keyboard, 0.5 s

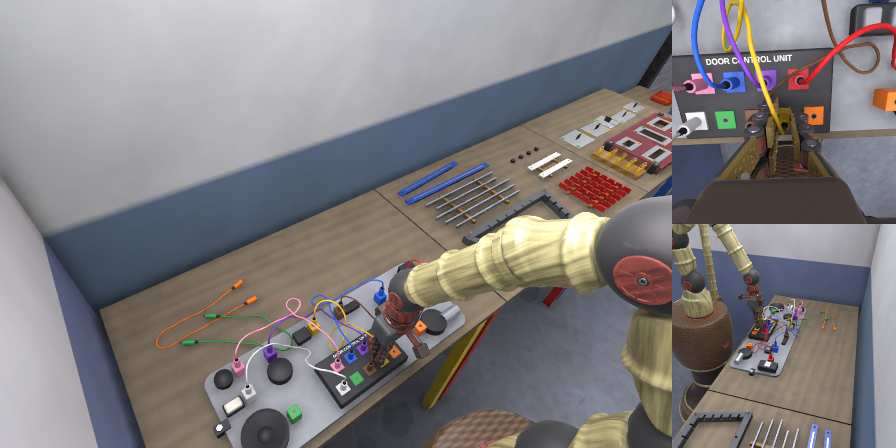R 163 861 444, -4 100 7, 81 0 58, 12. Base. Camera 1755, 4 70 71, 100 -6 0

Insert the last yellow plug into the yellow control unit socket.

> d1 r1 s1 z10
